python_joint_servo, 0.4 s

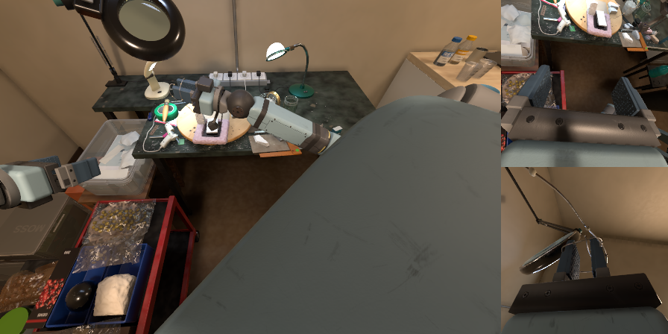R joints 10 43 -14 120 48 -13 -8, 599 -291 1119, 84 52 15, -50 85 -14, 20. L joints 45 27 -49 115 -125 60 12, 567 15 1088, 40 -75 -53, -83 -54 14, 94. Torso joints 344. Camera 118 -55 1407, 42 -45 -79, -74 -68 0
right.servo_j([0.180, 0.743, -0.238, 2.090, 0.843, -0.233, -0.146])
right.gripper.move(0.020)
left.servo_j([0.788, 0.468, -0.848, 2.003, -2.187, 1.054, 0.208])
left.gripper.move(0.094)
torso.move(0.344)

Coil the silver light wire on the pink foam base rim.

right.servo_j([0.218, 0.858, -0.317, 2.038, 1.360, -0.196, 0.151])
